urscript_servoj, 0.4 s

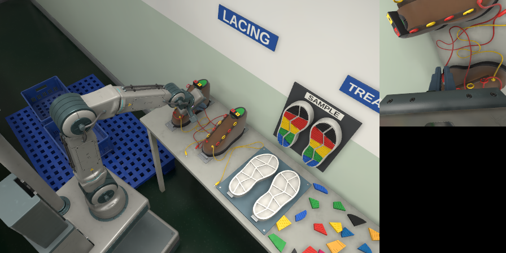R joints 14 0 0 119 1 20 104, 555 -127 165, 64 -16 -75, -64 43 -64, 6. Torso joints 357. Camera -97 -545 1034, 49 36 -79, 59 -80 0
servoj([0.2446, 0.0003, -0.0084, 2.0742, 0.0176, 0.3405, 1.8127])
rq_move(242)
set_torso([0.357])

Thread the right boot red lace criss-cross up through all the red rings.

servoj([0.1600, 0.0404, 0.0178, 2.1373, -0.2228, 0.2454, 2.1433])
rq_move(255)
